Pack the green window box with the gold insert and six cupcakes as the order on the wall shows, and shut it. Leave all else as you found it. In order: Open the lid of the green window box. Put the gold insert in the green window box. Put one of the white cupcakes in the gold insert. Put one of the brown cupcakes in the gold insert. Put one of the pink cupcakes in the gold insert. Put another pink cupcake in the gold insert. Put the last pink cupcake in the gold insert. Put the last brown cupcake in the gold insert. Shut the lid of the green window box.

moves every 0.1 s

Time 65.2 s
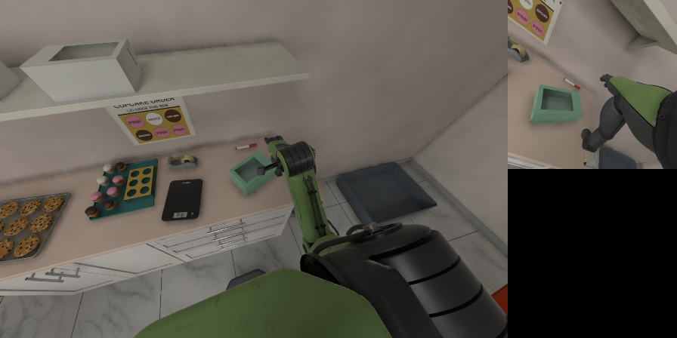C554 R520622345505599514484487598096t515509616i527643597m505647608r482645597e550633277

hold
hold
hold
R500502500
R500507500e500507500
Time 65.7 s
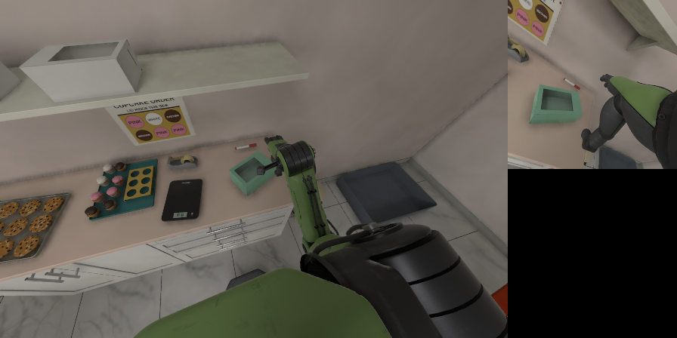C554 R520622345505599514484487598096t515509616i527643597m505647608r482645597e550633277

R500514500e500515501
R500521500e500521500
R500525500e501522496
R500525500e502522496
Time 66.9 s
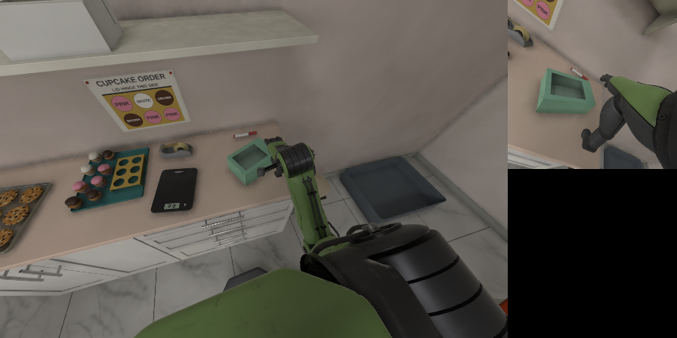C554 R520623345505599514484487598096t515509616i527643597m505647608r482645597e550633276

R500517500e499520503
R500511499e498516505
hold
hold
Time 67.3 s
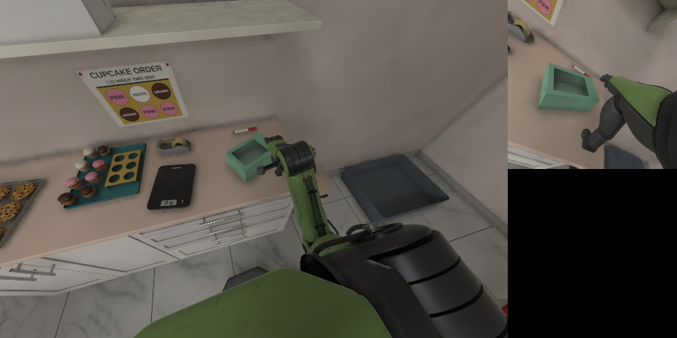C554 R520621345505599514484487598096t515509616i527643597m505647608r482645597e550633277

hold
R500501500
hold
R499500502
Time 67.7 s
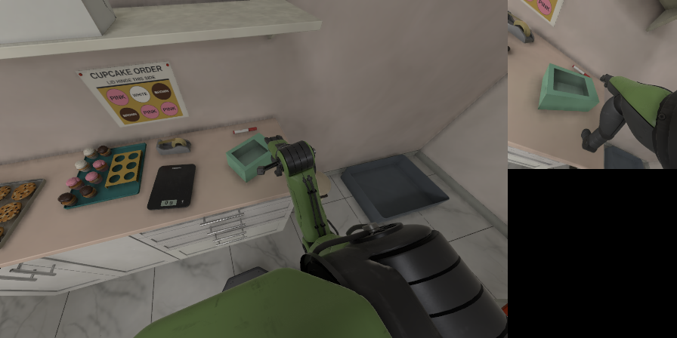C554 R520622345505599514484487598096t515509616i527643597m505647608r482645597e550633277

R495500505500499501500
R490501509499498501500
R483502516498497502500
R478502521498497503500
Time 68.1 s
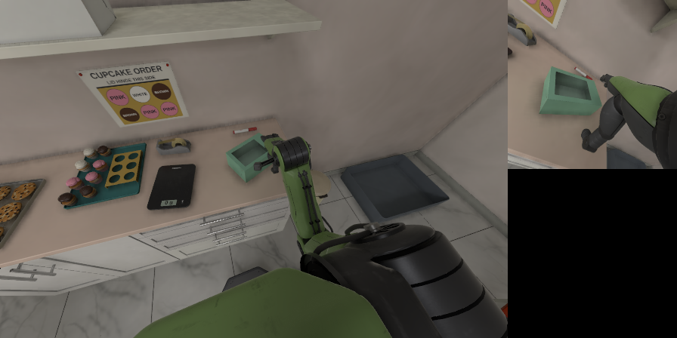C554 R517622348504599513482488598096t515509616i527643597m505647608r482645597e545632280

R474502524498496503500
R474503525498495503500
R476502523498496502500
R480502519499497502500
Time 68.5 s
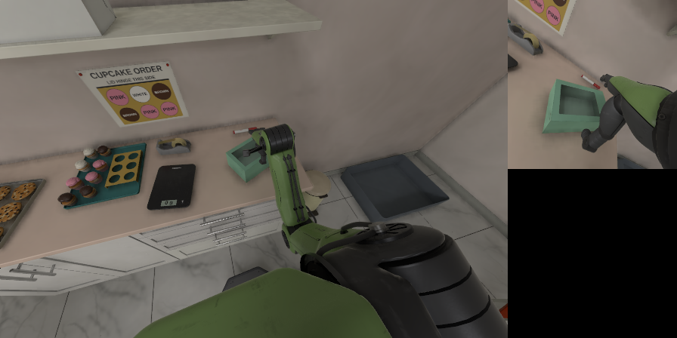C554 R506623358499600509477491597096t515509616i527643597m505647608r482645597e534630286

R486501513499497501500
R492501507
R496500503
hold
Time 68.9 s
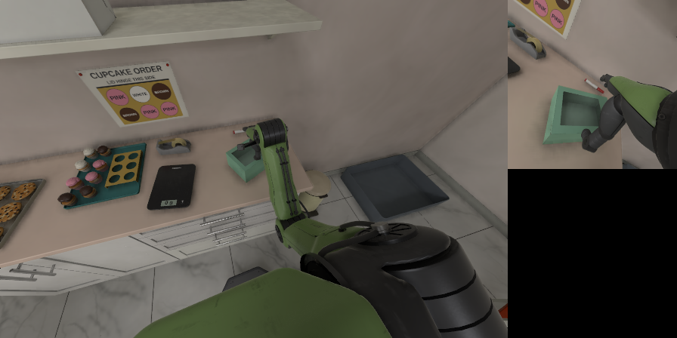C554 R501624363498600508474492596096t515509616i527643597m505647608r482645597e531628289

hold
hold
hold
R500503504498501500500
R499505509496501499500
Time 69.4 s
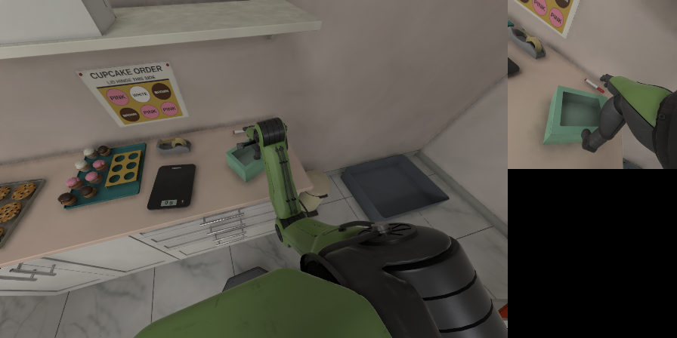C553 R501624364498600506475494597096t515509616i527643597m505647608r482645597e530628290

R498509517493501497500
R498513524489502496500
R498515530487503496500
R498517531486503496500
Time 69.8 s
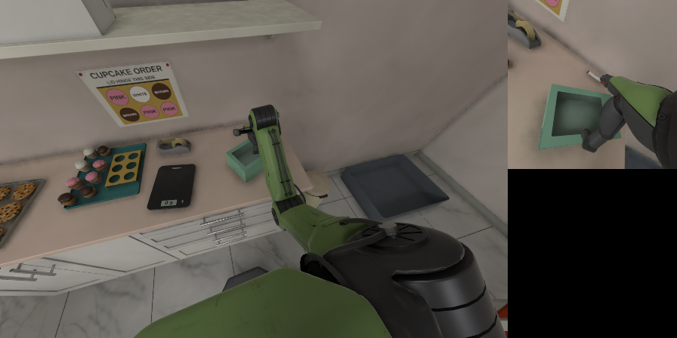C554 R500630374503599489478512597096t515509616i527643597m505647608r482645597e528622299

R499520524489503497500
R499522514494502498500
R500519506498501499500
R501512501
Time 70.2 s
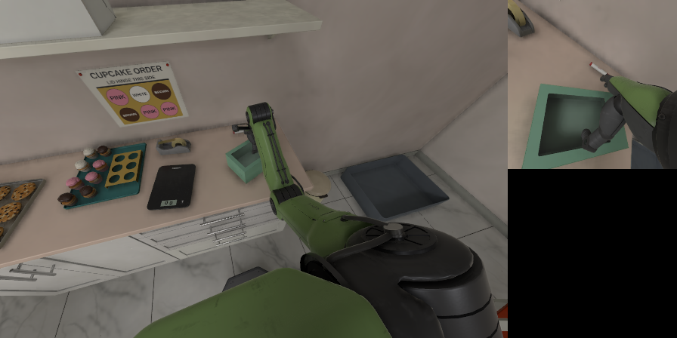C554 R500638379505598480481521596096t515509616i527643597m505647608r482645597e526617305

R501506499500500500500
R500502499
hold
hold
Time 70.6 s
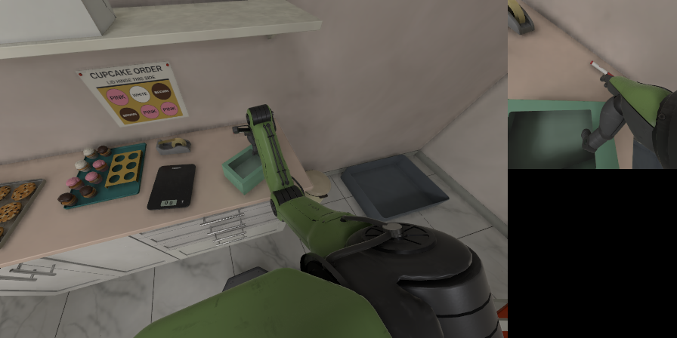C554 R500639379506598480481521596096t515509616i527643597m505647608r482645597e527617304

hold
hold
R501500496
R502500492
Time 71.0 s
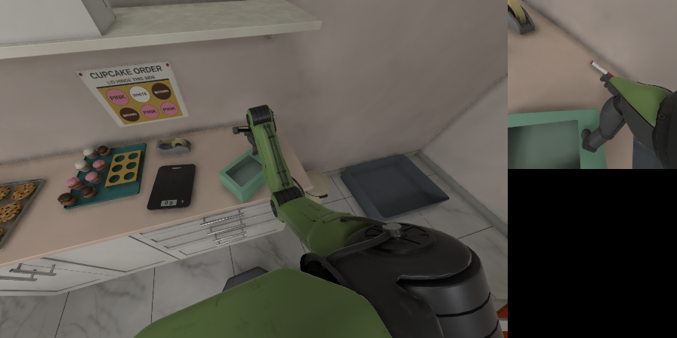C554 R500639378505598480481521596096t515509616i527643597m505647608r482645597e527618304

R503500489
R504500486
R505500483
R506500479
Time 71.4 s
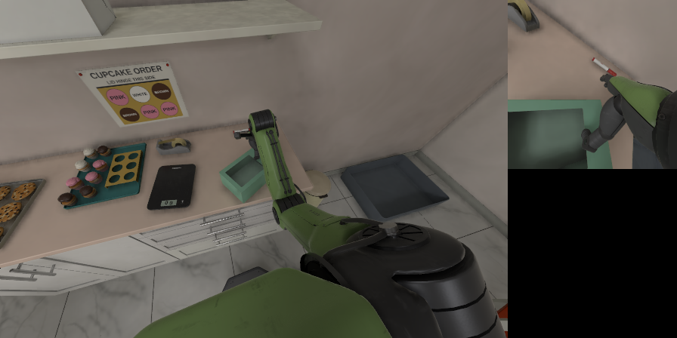C554 R502639371506598480481521596096t515509616i527643597m505647608r482645597e529621300

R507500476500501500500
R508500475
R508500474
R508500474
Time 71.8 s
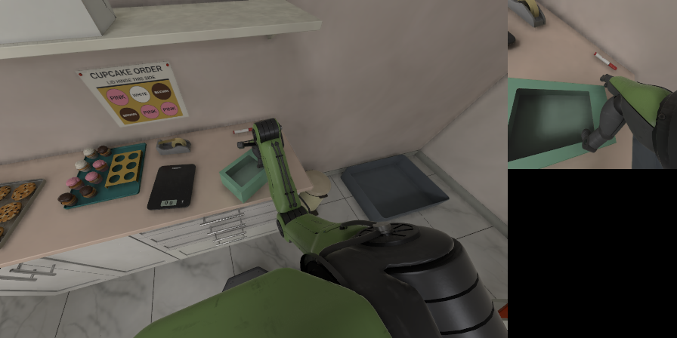C554 R506639360505598480482520596096t515509616i527643597m505647608r482645597e532626292

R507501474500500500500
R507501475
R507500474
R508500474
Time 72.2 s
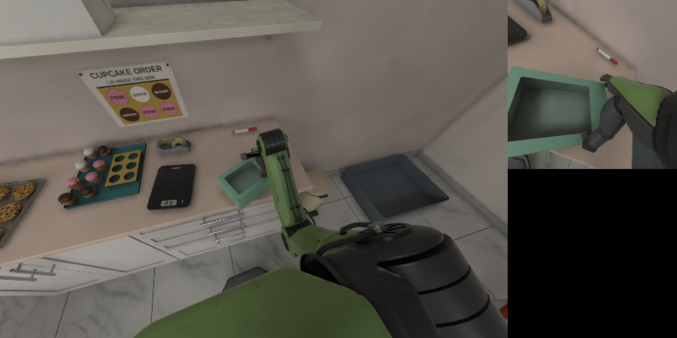C554 R509639349505598481482520596096t515509616i527643597m505647608r482645597e535631284

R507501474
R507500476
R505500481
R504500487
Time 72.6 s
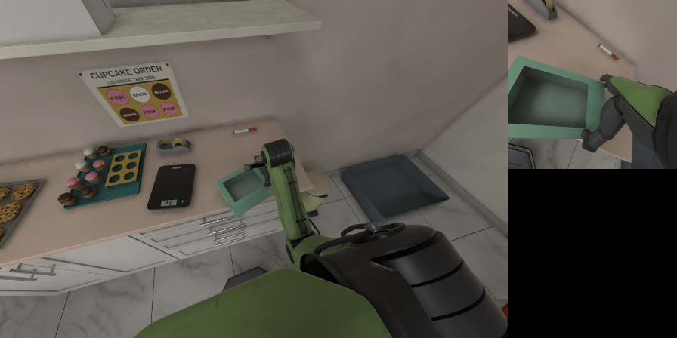C554 R511639341505598481482520596096t515509616i527643597m505647608r482645597e538634277

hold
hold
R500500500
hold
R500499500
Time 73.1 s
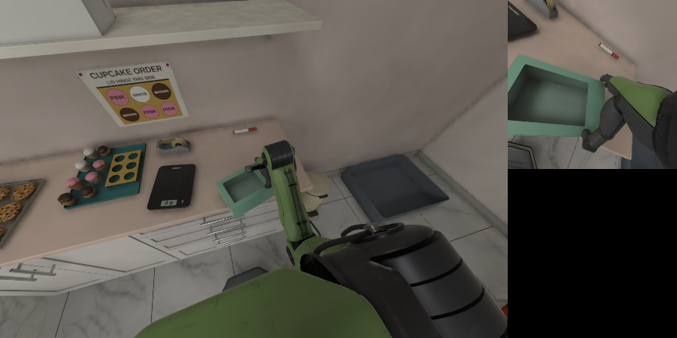C554 R512639339506598481482520596096t515509616i527643597m505647608r482645597e538634275

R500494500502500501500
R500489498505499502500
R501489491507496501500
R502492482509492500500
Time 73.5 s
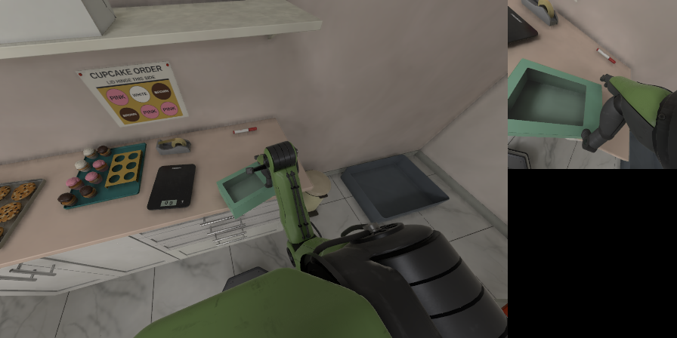C554 R512636338505599487479514597096t515509616i527643597m505647608r482645597e539634273

R502499472510488499500
R503506467510487499500
R503512475512491500500
R502514487514495503500
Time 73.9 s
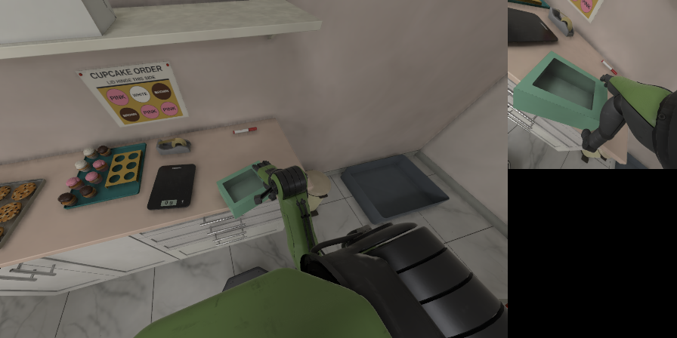C554 R513637328507600502465501594096t515509616i527643597m505647608r482645597e543638254

R501512496516498505500
R501507500517499507500
R501503498517499507500
R501500495516499507500
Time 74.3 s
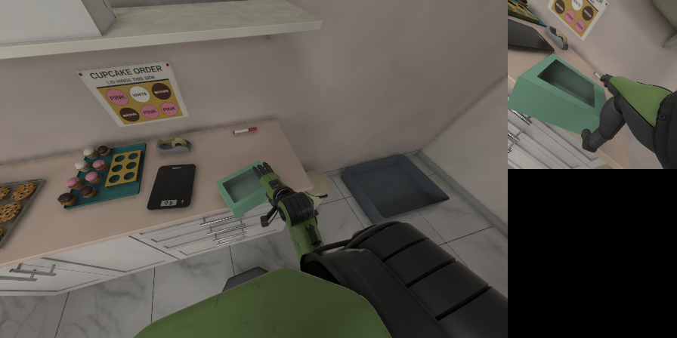C554 R513641327497596528463473589096t515509616i527643597m505647608r482645597e553635233

R500500494512499506500
R500502495508498504500
R500505497509498504500
R500508498513497505500
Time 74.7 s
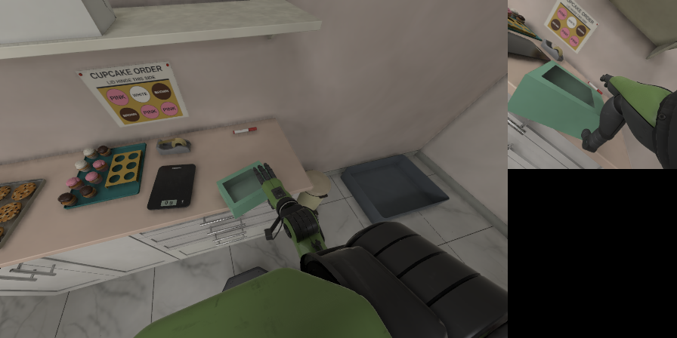C554 R513642325490590543463457582096t515509616i527643597m505647608r482645597e559630222

R501508497514497507500
R501508496515496508500
R501508497515496508500
R501508498514496508500
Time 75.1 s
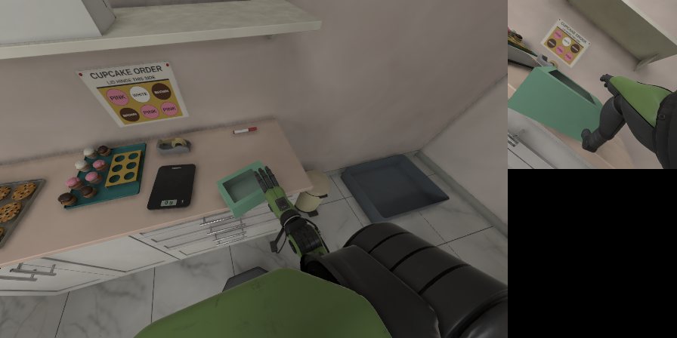C553 R513645324478577560465436569096t515509616i527643597m505647608r482645597e566625214

R500507499513497507500
R500506499511498507500
R500504498508499505500
R500502499505499503500
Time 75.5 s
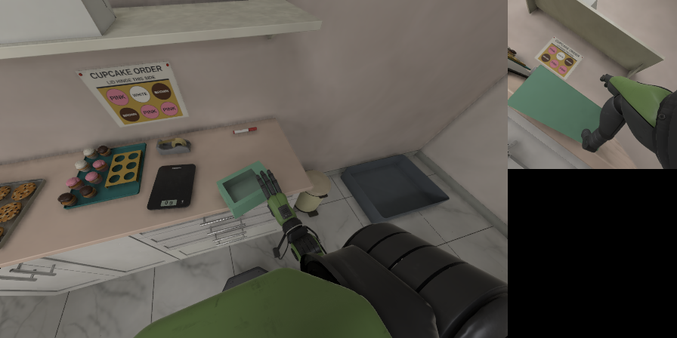C554 R513647324469564571470423556096t515509616i527643597m505647608r482645597e568623213

R500501500
hold
R500500500500500500500
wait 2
B499500502
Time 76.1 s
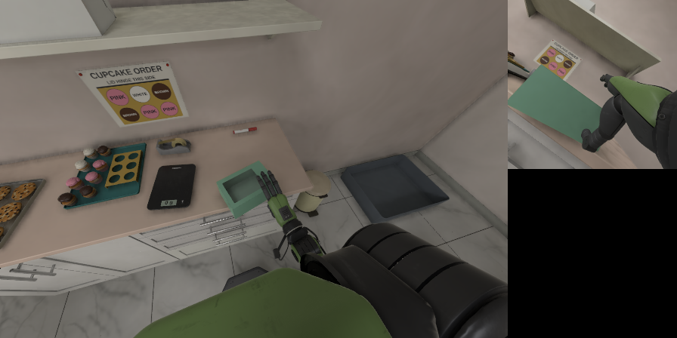C554 R513647324468562572471422555096t515509616i527643597m505647608r482645597e568623213

B494500512
B486500528
B480499540
B479499541
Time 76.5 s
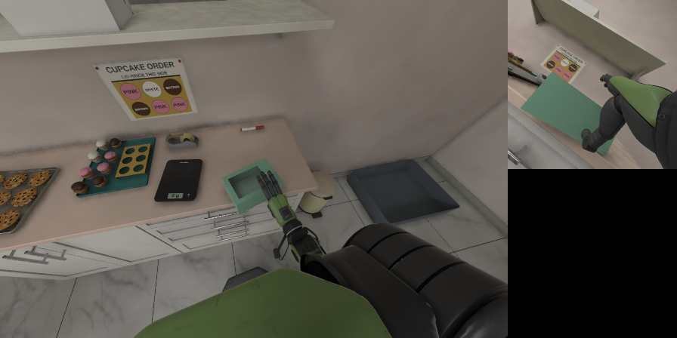C554 R514647324468562572470422555096t515509616i527643597m505647608r482645597e568623212

B486500527
hold
hold
hold
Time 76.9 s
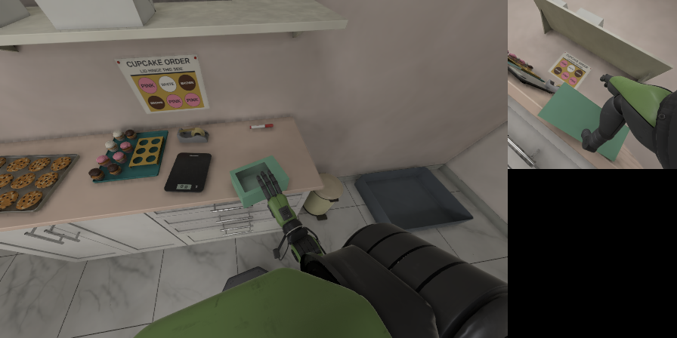C554 R513647324468562572471422555096t515509616i527643597m505647608r482645597e568623213

hold
R500499498
hold
hold
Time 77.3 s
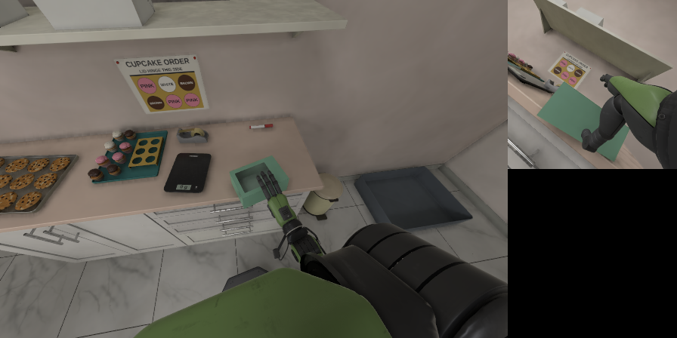C553 R513647324468562572471421554096t515509616i527643597m505647608r482645597e568623213

hold
hold
hold
hold
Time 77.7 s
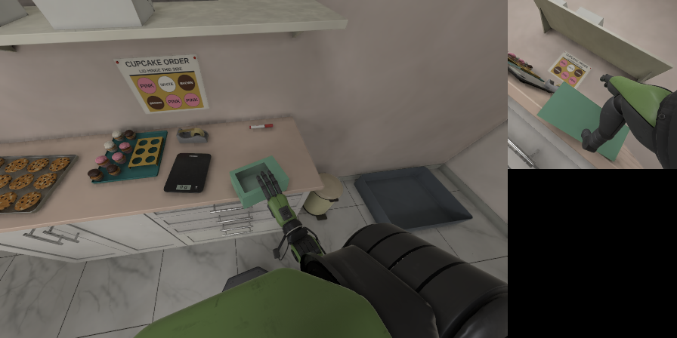C554 R513647324468562572471422555096t515509616i527643597m505647608r482645597e568623213

hold
hold
R500502500502500501500
R501505501505500502500
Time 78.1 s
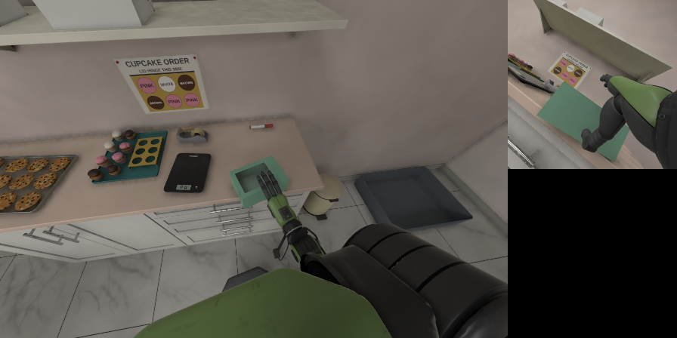C554 R513647324468562572471421554096t515509616i527643597m505647608r482645597e568623213

R501509502508500503500
R502511502511500504500
R503514502514500505500
R503517503516500505500
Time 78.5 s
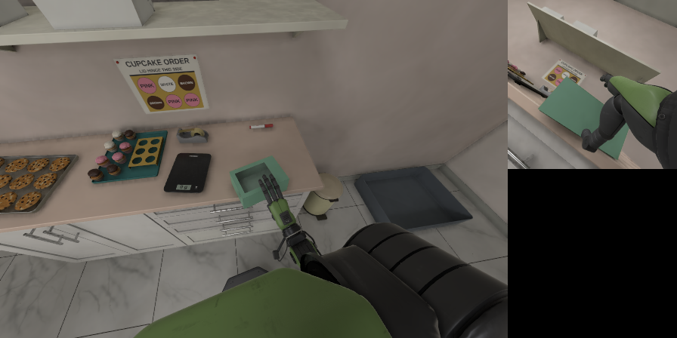C554 R514652325465547581476412540096t515509616i527643597m505647608r482645597e566625215

R503516504516501505500
R501513505514501505500
R497508510509501504500
R494503514504501503500
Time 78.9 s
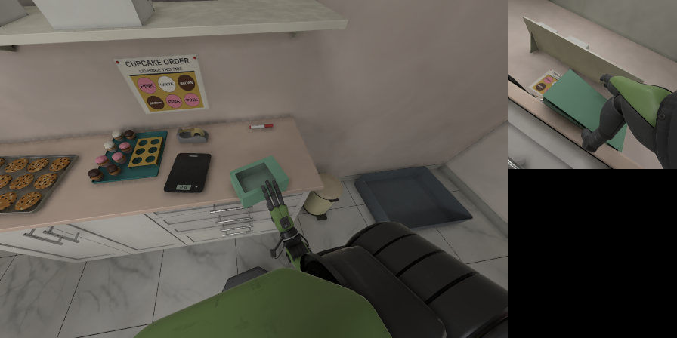C554 R514657328463527589483404522096t515509616i527643597m505647608r482645597e560631223

R494500513502501502500
R496500509
hold
R499500501
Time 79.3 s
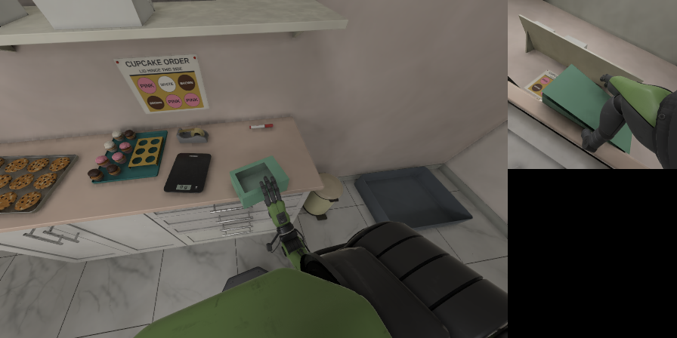C554 R513657332464524590485403520096t515509616i527643597m505647608r482645597e557632227

hold
hold
R500496500
R500493499
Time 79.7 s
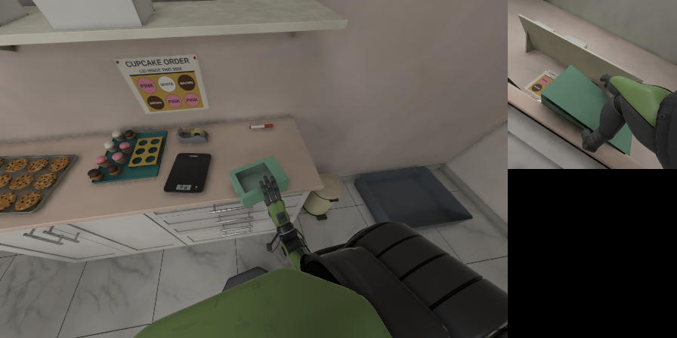C554 R513656332464524590485403520096t515509616i527643597m505647608r482645597e557632227

R501491497501499500500
R502490495503499500500
R503487494506499501500
R502484493510499502500
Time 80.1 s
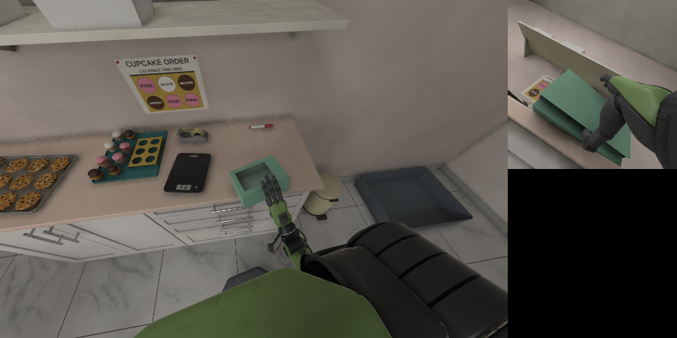C554 R513650330462518591485402514096t515509616i527643597m505647608r482645597e559631225

R502487493512500503500
R501492494512500504500
R501497496512500505500
R502500497513501505500
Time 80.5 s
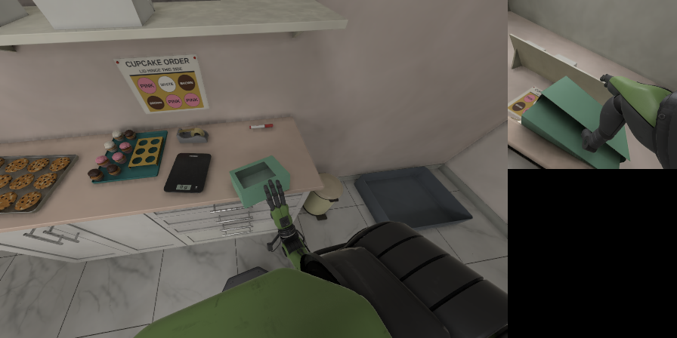C554 R514647328462499593492400496096t515509616i527643597m505647608r482645597e557633228

R502499496513501505500
R502498495512500505500
R502497496512500505500
R501497497512501505500
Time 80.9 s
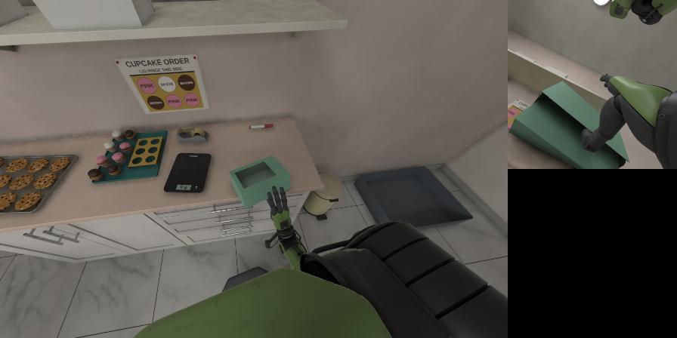C554 R515645326464479591499403477096t515509616i527643597m505647608r482645597e553635235

R499498500512501505500
R497499505511500505500
R493498516506499504500
R489497524500499502500
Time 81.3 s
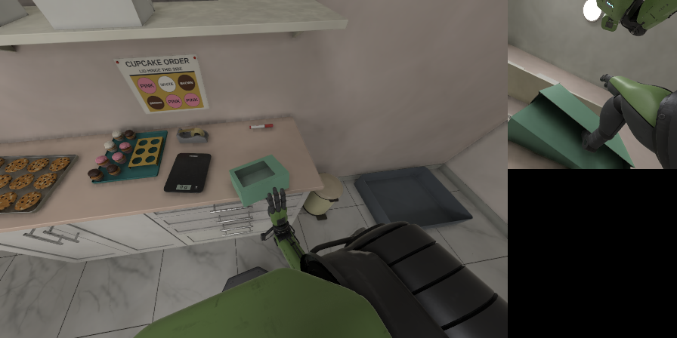C554 R513644330465466587505406465096t515509616i527643597m505647608r482645597e548637245

R490500523494500499500
R492504517489500497500
R494501513487499496500
R494497512487499496500
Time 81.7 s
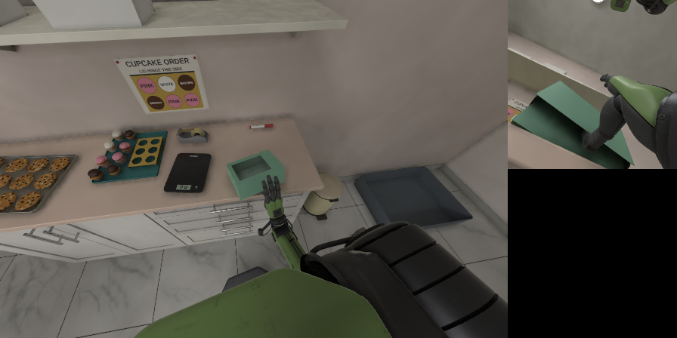C554 R510645338464481591502402480096t515509616i527643597m505647608r482645597e547637246

R494496513487500496500
R493497516487500496500
R491499520488500496500
R490501523488501496500
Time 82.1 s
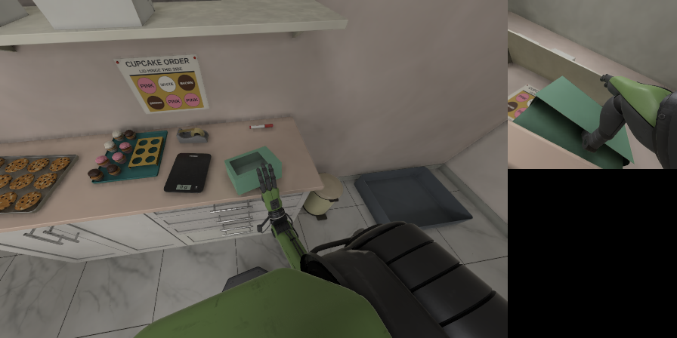C554 R506644345463500593496400499096t515509616i527643597m505647608r482645597e549637242

R488500526487501497500
R487499527488501498500
R489499522491501498500
R493499515494501499500
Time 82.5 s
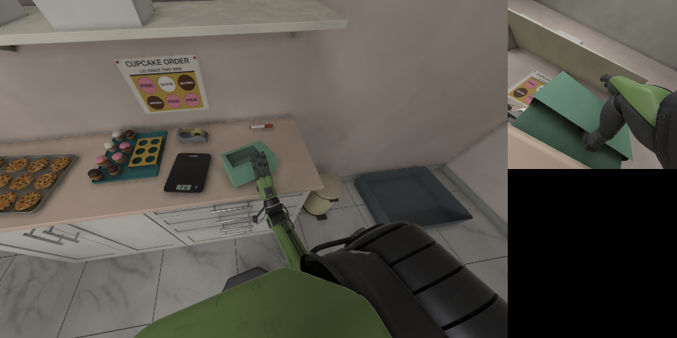C554 R502645355465516592492401514096t515509616i527643597m505647608r482645597e546637245

R498494505499500500500
R501487499503500501500
R503480496506499501500
R503474495508499502500
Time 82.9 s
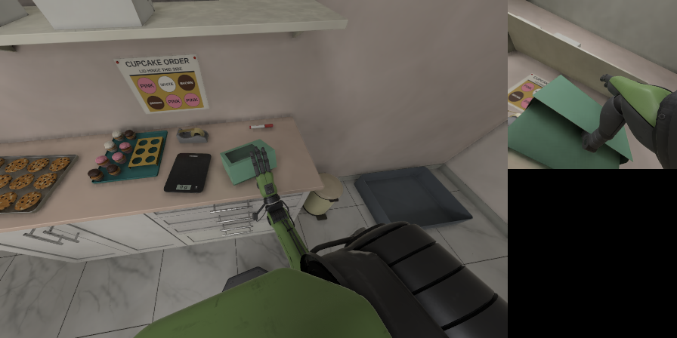C554 R502638355464511593493401509096t515509616i527643597m505647608r482645597e547637245

R502471495508499502500
R501470496508499502500
R500471499506499501500
R499473501504500501500
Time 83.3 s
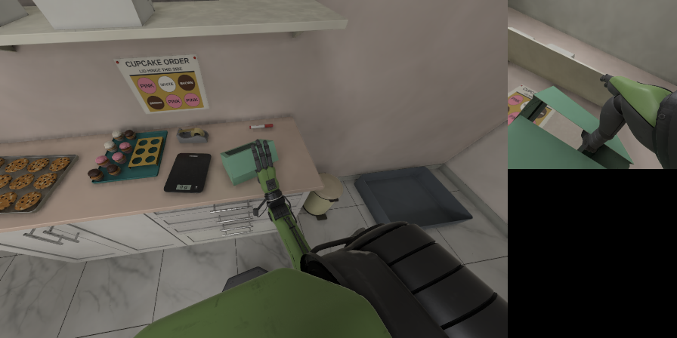C554 R502625354462501593496400499096t515509616i527643597m505647608r482645597e549637245

R498479502502500500500
R499486502
R499493501
hold
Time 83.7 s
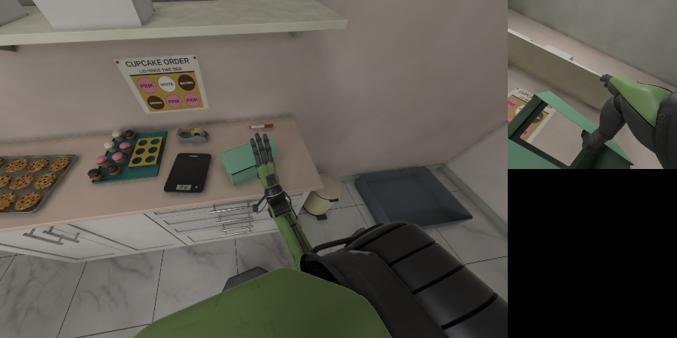C554 R502620355463500593496400498096t515509616i527643597m505647608r482645597e549637245

hold
R500500500
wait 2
Ri500499502
Rt500496504i498491510m500494505r500498502
Rt502489507i496478520m499484511r502489510
Rt495483507i495468523m499472514r503482516
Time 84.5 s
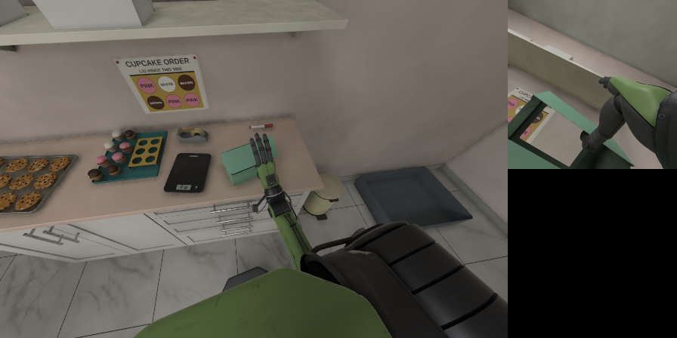C554 R502620355462500593496400498096t515507618i526639603m505644611r482644598e549637245

Rt496485502i497476516m500471512r504475518
Rt499491498i498484508m500478507r503474514
Rt503494499i499492504m500486503r502480509
Rr501488504
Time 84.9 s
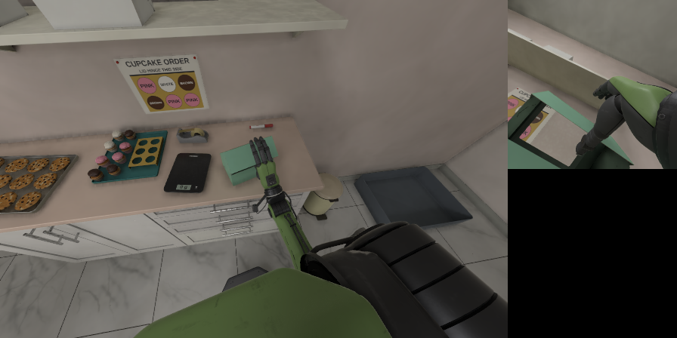C554 R502620355462500593496400498096t514489623i521607624m504610625r487611620e549637245

Rt501499500
Rt500509501i500495501m500494500r500493501
Rt500507502i500491502
R500499501501499501500t500507501i500491501r500495500
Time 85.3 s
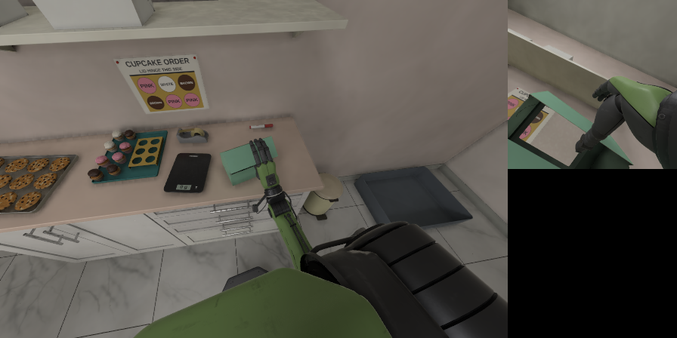C554 R502620355462500593496400498096t515492624i521603625m504604625r487604622e549637245

Rt500506500i500494500m500495500r500496500
R500500501t500505500i500496500m500495500r500496500
R500500501t500504500i500496500m500495500r500495500
R500499501501499501500t500505500i500495500m500495500r500495500
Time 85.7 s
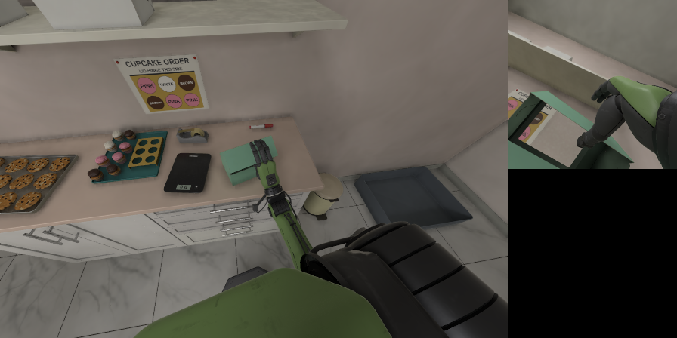C554 R502620355462499592496400497082t515499624i521594626m504597625r487598622e549637246

Rm500495500r500495500
Rt500505500i500495500m500495500r500495500
R500500501500500501500t499505500i500495500m500495500r500495500
R500499501501499501500t499505500i500495500m500495500r500495500
